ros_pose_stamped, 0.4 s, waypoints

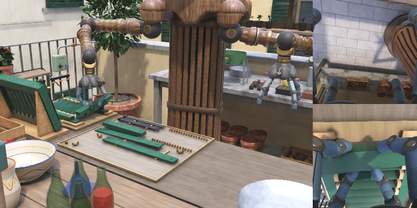R 431 -477 100, 4 2 -100, 51 -86 0, 62, tips 0 -46 178, 45 0 178, -2 35 178, -34 3 177. L 395 549 244, 0 0 -100, 63 -77 0, 195, tips 0 110 179, 110 0 179, 0 -110 179, -110 0 179. Base. Camera 2085 582 728, -89 -35 -31, -37 93 1
right_pose: {position: {x: 0.4315, y: -0.4770, z: 0.1003}, orientation: {x: -0.965, y: -0.263, z: -0.024, w: 0.004}}
right_gripper: {position: 0.0618}
right_thumb: {thumb_x: 0.0000, thumb_y: -0.0463, thumb_z: 0.1779}
right_index: {index_x: 0.0454, index_y: -0.0003, index_z: 0.1779}
right_middle: {middle_x: -0.0023, middle_y: 0.0351, middle_z: 0.1784}
right_ring: {ring_x: -0.0337, ring_y: 0.0026, ring_z: 0.1768}
left_pose: {position: {x: 0.3952, y: 0.5494, z: 0.2439}, orientation: {x: -0.942, y: -0.337, z: 0.001, w: 0.002}}
left_gripper: {position: 0.1954}
left_thumb: {thumb_x: 0.0000, thumb_y: 0.1097, thumb_z: 0.1788}
left_index: {index_x: 0.1098, index_y: 0.0000, index_z: 0.1788}
left_middle: {middle_x: 0.0000, middle_y: -0.1097, middle_z: 0.1788}
left_ring: {ring_x: -0.1098, ring_y: 0.0000, ring_z: 0.1788}
base: {forward: 0.0000, left: 0.0000, turn_left: 0.000}

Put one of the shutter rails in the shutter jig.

right_pose: {position: {x: 0.4303, y: -0.4796, z: 0.0923}, orientation: {x: -0.962, y: -0.271, z: -0.027, w: -0.003}}
right_gripper: {position: 0.0459}
right_thumb: {thumb_x: 0.0000, thumb_y: -0.0363, thumb_z: 0.1750}
right_index: {index_x: 0.0308, index_y: 0.0091, index_z: 0.1719}
right_middle: {middle_x: 0.0087, middle_y: 0.0204, middle_z: 0.1719}
right_ring: {ring_x: -0.0202, ring_y: -0.0093, ring_z: 0.1709}
left_pose: {position: {x: 0.3957, y: 0.5496, z: 0.2436}, orientation: {x: -0.943, y: -0.333, z: 0.002, w: -0.002}}
base: {forward: -0.0002, left: -0.0001, turn_left: 0.000}
